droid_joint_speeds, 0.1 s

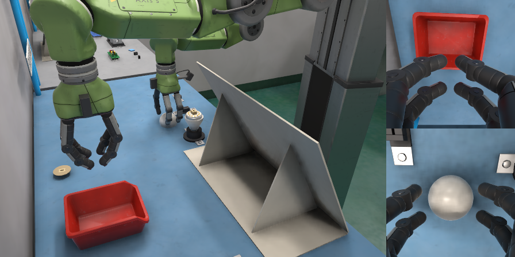R joints -26 -1 20 77 140 118 57, 434 -22 35, 0 0 -100, -34 94 0, 62, tips 18 -39 147, 18 39 146, -18 39 146, -18 -39 146. L joints 23 23 50 23 41 -120 34, 583 414 186, 0 0 -100, -96 -28 0, 8, tips 18 12 147, 18 -12 147, -18 -12 147, -18 12 146. Torso joints 840. Base. Camera 458 905 515, -10 -86 -50, -99 11 0

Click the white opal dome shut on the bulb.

[0.00, 0.05, -0.10, -0.09, 0.10, -0.19, 0.10, 0.51, 0.000, 0.011, -0.001, 0.000, -0.019, 0.000, 0.000, -0.019, 0.000, 0.000, 0.019, 0.000, 0.00, 0.00, 0.00, 0.00, 0.00, 0.00, 0.00, 0.94, 0.000, 0.000, 0.000, 0.000, 0.000, 0.000, 0.000, 0.000, 0.000, 0.000, 0.000, 0.000, 0.000, 0.000, 0.000, 0.00]
